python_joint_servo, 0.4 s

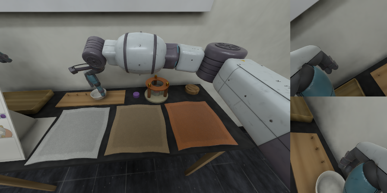R joints 127 14 -88 97 64 -67 49, 735 230 72, 1 -1 -100, 77 64 0, 108, tips 21 -7 153, 30 122 155, 6 122 155. L joints 79 69 0 106 71 -101 15, 659 558 259, 0 0 -100, -100 0 0, 119, tips 21 13 152, 30 -130 154, 6 -130 154. Torso joints 280. Base. Head -5 42. Camera 261 -7 415, 74 -6 -67, -9 -100 0
right.servo_j([2.216, 0.244, -1.527, 1.700, 1.113, -1.168, 0.851])
right.gripper.move(0.108)
right.move_thumb(0.021, -0.007, 0.153)
right.move_index(0.030, 0.122, 0.155)
right.move_middle(0.006, 0.122, 0.155)
left.servo_j([1.383, 1.196, -0.004, 1.842, 1.234, -1.768, 0.258])
left.gripper.move(0.119)
left.move_thumb(0.021, 0.013, 0.152)
left.move_index(0.030, -0.130, 0.154)
left.move_middle(0.006, -0.130, 0.154)
torso.move(0.280)
base.move(0.000, 0.000, 0.000)
head.move(-0.087, 0.733)

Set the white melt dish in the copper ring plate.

right.servo_j([2.200, 0.230, -1.531, 1.687, 1.093, -1.155, 0.858])
right.move_index(0.030, 0.121, 0.154)
left.servo_j([1.381, 1.196, -0.003, 1.841, 1.235, -1.767, 0.258])
